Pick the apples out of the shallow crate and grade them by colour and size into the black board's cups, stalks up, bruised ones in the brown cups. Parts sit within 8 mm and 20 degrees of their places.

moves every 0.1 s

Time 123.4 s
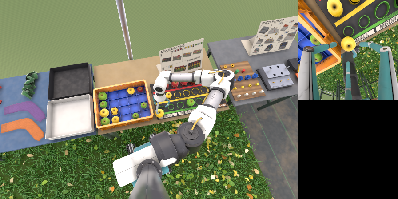C569 R517777340504598480565482426088t500450699i543525699m457525699e594670342

hold
hold
hold
R500500499
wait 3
R500511496
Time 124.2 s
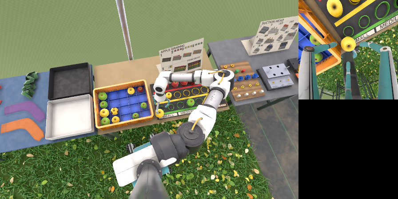C569 R517777340504598480565482426088t500450699i543525699m457525699e594670342

R500524494
R501537491
R501542491
R501541491e492516501
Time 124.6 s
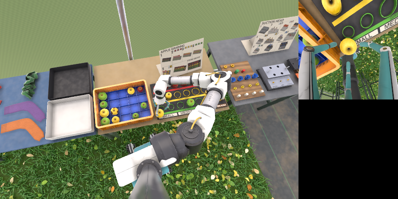C569 R518788338504598479565482426088t500450699i543525699m457525699e592675342

R501536491e491513502
R501526493e494509501
R500518495e497508499
R500509496
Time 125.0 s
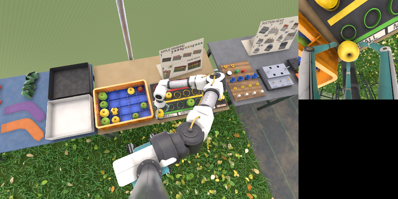C569 R518799335504598479565482426088t500450699i543525699m457525699e589680343

hold
R499500499
hold
hold
Rt500506500i495497500m505497500
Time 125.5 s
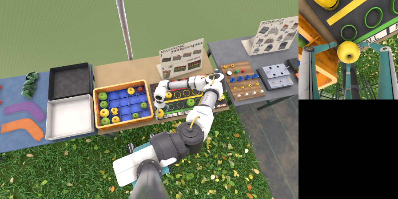C569 R518801335504598480565482426088t500450699i543525699m457525699e589681343

Rt500511500i490495500m510494500
Rt500512500i489494500m510494500
Rt500504500i494497500m505497500
Rt500510498i485491497m516491497
Rt500521495i471484493m529483493
